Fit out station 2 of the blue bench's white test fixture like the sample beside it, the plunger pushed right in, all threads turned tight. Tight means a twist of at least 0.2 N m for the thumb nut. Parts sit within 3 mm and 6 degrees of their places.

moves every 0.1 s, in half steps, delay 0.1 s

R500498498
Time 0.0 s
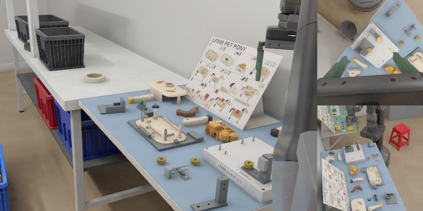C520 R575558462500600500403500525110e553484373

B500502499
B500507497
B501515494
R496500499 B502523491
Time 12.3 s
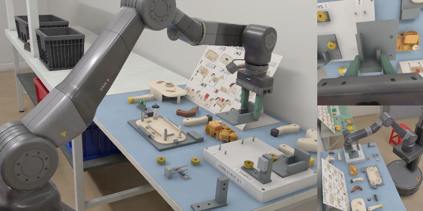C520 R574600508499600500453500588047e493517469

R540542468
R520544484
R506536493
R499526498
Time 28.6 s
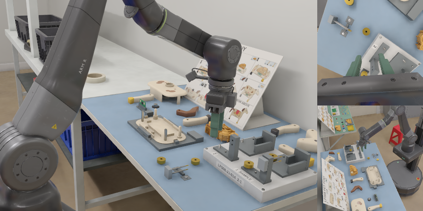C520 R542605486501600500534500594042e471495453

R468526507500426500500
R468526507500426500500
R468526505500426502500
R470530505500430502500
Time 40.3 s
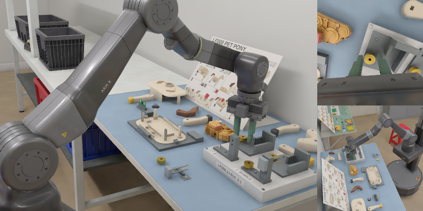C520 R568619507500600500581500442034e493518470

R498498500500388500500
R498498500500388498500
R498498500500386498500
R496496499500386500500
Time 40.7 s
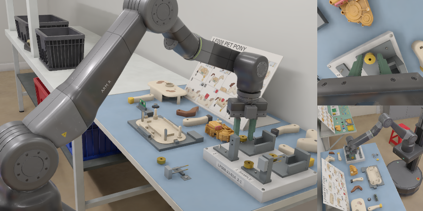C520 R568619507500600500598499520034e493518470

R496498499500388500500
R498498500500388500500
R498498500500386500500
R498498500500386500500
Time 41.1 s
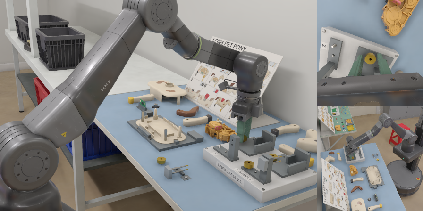C520 R568619507500600500542500591034e493518470

R498498500500386500500
R498498500500388500500
R498498500500388500500
R498498500500386500500
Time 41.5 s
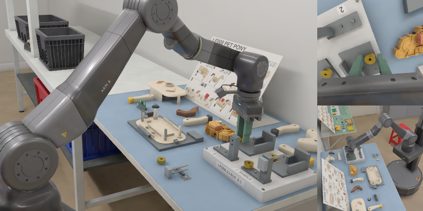C520 R567619507500600500460499592034e493518470

R498498500500386498500
R498498500500388498500
R498498500498388500500
R498498500498386500500
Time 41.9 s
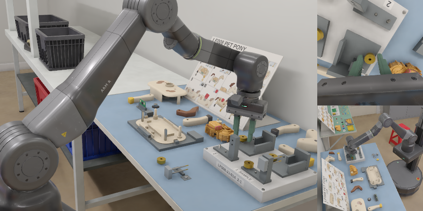C520 R567618507500600500409500542034e493518470

R498498500500386500500
R499498498500386500500
R499498498500388500500
R498498500500388500500
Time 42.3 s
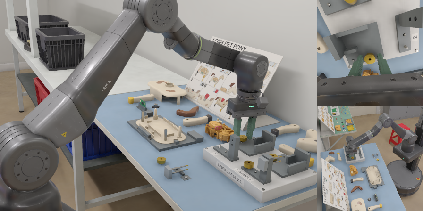C520 R568619507500600500413500451034e493518470

R498498500502386499500
R498498500502386499500
R498498500500388500500
R498498500498394500500
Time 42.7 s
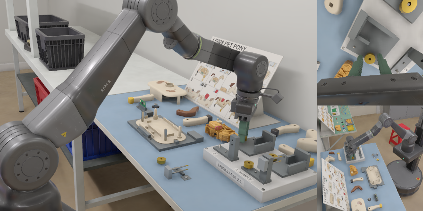C520 R568618507500600501468501405034e493518470

R498498500500432500500
hold
hold
R500498500500500500484
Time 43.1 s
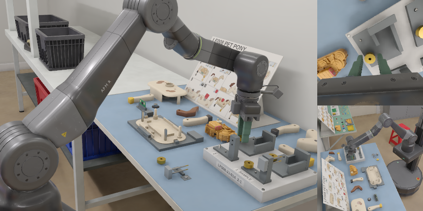C520 R567618507500600500508500400034e493518470

hold
hold
hold
hold
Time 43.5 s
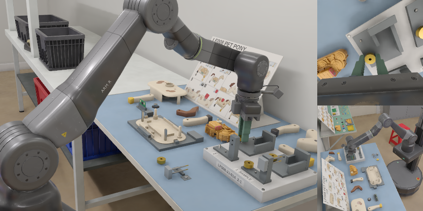C520 R568618507500600500508500400024e493518470

hold
R496498499500508498493
R498498500500546498500
R498498500500588500500
R498498500500610500504
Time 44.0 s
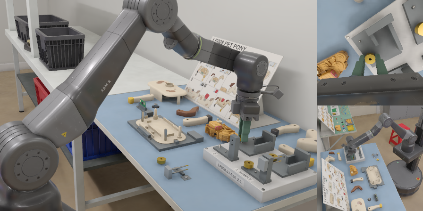C520 R568618507500600500494500400024e493518470

R498498500500614500500
R498498500500614500500
R498498500500612500500
R498498500500612500500
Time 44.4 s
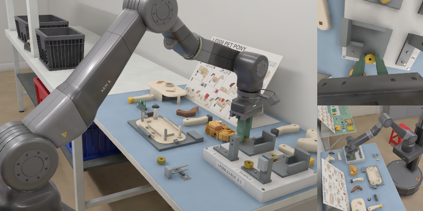C520 R568618507500600500423500436024e493518470

R498498500500614500500
R498498500500614500500
R498498500500614500500
R498498500500614500500
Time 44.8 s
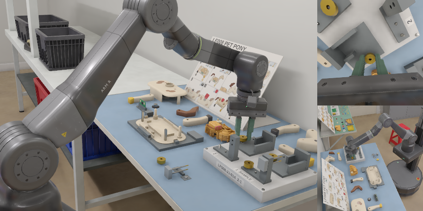C520 R568619507500600500401500515024e493518470

R498498500500612500500
R498498500500612500500
R498500500500614500500
R498500500500614500500
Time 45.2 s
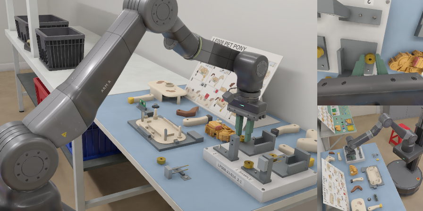C520 R568619507500600500444500583024e493518470

R498500500500614500500
R498500500500614498500
R498500500500614498500
R498500500500612500500
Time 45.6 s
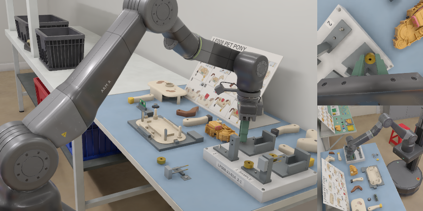C520 R568619507500600500535500594024e493518470

R498500500500612500500
R498500500500614500500
R498500500500614500500
R499500498500614500500
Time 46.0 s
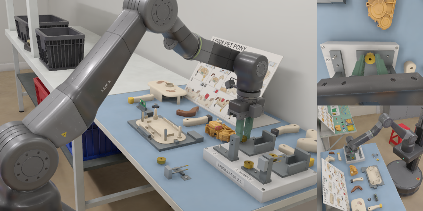C520 R568619507500600500593500537024e493518470

R499500498500614500500
R499500498500612500500
R498500500500604500510
R498500500500568500500
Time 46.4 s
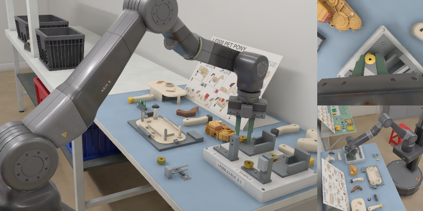C520 R568619507500600500594500465024e493518470

hold
hold
hold
hold
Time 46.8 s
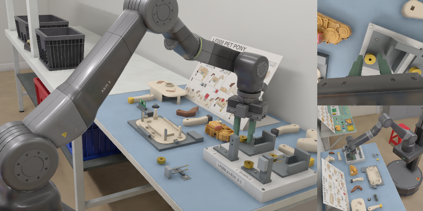C520 R568619507500600500579500439034e493518470

R498496500500454498500
R498496500500408498500
R498498500500388500500
R499500498500386500500
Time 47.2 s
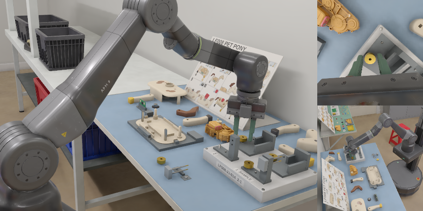C520 R568619507500600500598500478034e493518470

R499498498500386500500
R498496500500388500500
R498498500500388500500
R498500500500386500500
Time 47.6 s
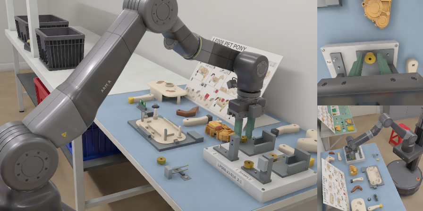C520 R568619507500600500575500566034e493518470

R498498500500386500500
R498498500500386500500
R498498500500388500500
R498498500500388500500
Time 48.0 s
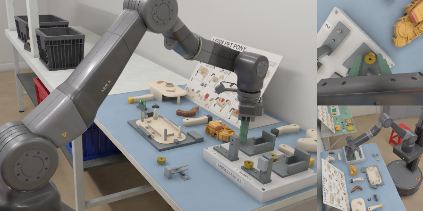C520 R568619507500600500511500599034e493518470

R498498500500386500500
R498498500500386498500
R498498500500386498500
R498496500500388500500
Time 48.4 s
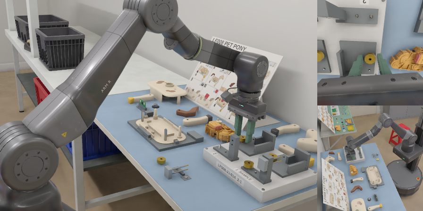C520 R568619507500600500426500567034e493518470

R498498500500388500500
R498498500500386500500
R499498498500386500500
R498498500500386498500
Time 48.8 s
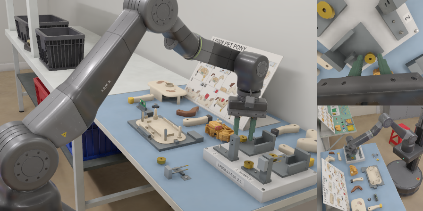C520 R568618507500600500400500501034e493518470

R498498500500388498500
R498498500500388500500
R498498500500386500500
R498498500500386498500
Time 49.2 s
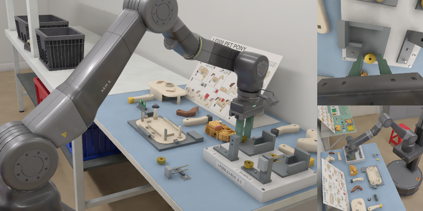C520 R568619507499600500432500426034e493518470

R498498500500388498500
R498498500500394500500
R498498500500432500500
hold
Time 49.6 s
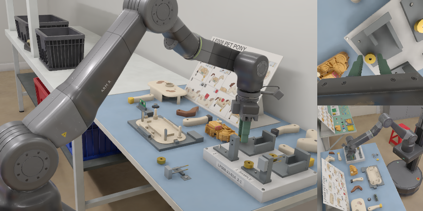C520 R568619507500600500507500400034e493518470

hold
R498498500500500500484
hold
hold
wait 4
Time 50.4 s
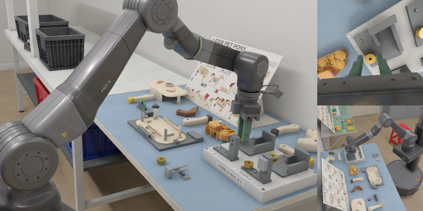C520 R568618507500600500508500400034e493518470

hold
R498498500500508500500
R498498500500546500493
R498500500500588500500
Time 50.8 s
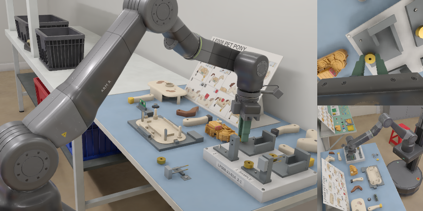C520 R568618507500600500506500400024e493518470

R498500500500610500504
R498500500500614500500
R498500500500614500500
R498500500500612500500
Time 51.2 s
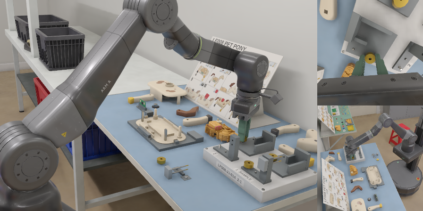C520 R568618507500600500438500422024e493518470

R498500500500612500500
R498500500500614500500
R498500500500614500500
R498500500500614500500
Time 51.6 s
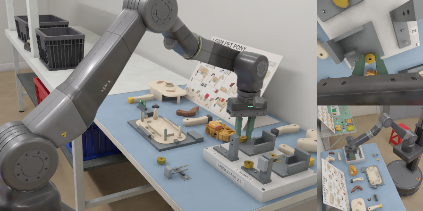C520 R568618507500600500400500494024e493518470

R498500500500614500500
R498500500500612500500
R498500500500612500500
R498500500500614500500
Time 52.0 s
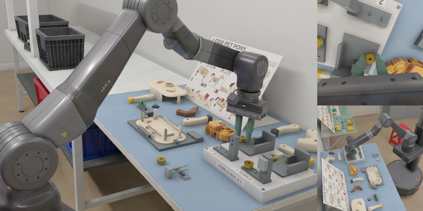C520 R568618507500600500428500570024e493518470

R498500500500614500500
R498500500500614500500
R498500500500614500500
R498500500500612500500
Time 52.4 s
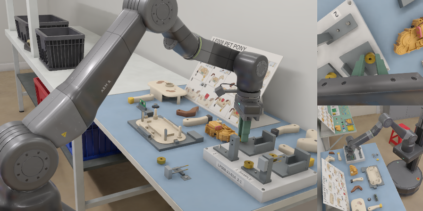C520 R568619507500600500504500600024e493518470

R498500500500612500500
R498500500500614500500
R498500500500614500500
R498500500500614500500
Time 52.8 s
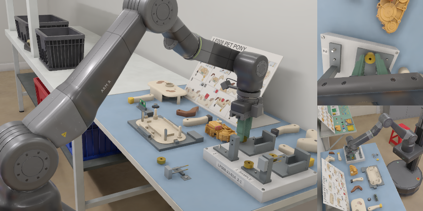C520 R568619507500600500577500564024e493518470

R498500500500614500500
R498500500500614500500
R498500500500612500500
R498500500500604500510
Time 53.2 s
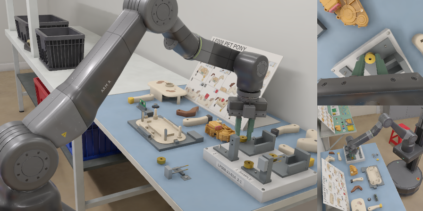C520 R568619507500600500597500475024e493518470

R498500500500568500500
hold
hold
hold
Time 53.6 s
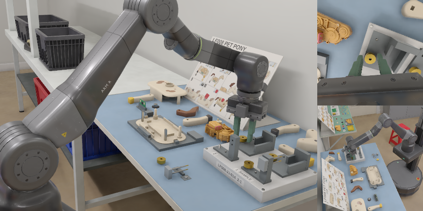C520 R568619507500600500579500439034e493518470

hold
R498498500500454498500
R498498500500408498500
R498498500500388500500
R499498498500386500500
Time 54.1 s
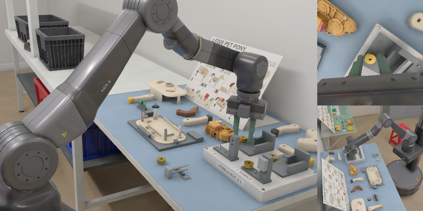C520 R568619507500600500595500468034e493518470

R499498498500386500500
R498498500500388500500
R498498500500388500500
R498498500500386500500
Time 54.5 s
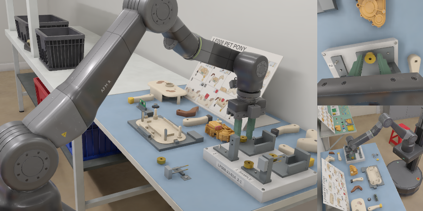C520 R568619507500600500587500549034e493518470

R498498500500386500500
R498498500500386500500
R498498500500386500500
R498498500500388500500
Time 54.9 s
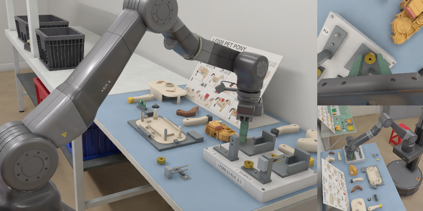C520 R568619507500600500511500599034e493518470

R498498500500388500500
R498500500500386500500
R498498500500386498500
R498498500500388498500
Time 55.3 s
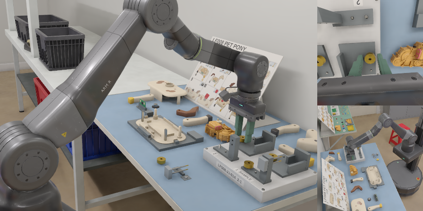C520 R568619507500600500434500575034e493518470

R498498500500388500500
R498500500498386500500
R499498498500386500500
R498496500500386500500
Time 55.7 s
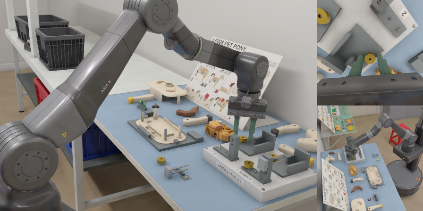C520 R568619507500600500401500511034e493518470

R498498500500388498500
R498500500500388498500
R498498500500386500500
R498498500500386500500
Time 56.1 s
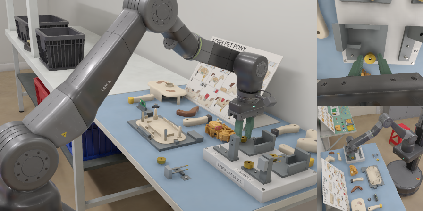C520 R568619507500600500425500434034e493518470

R498498500500388500500
R498498500500394500500
R498498500500432500500
hold
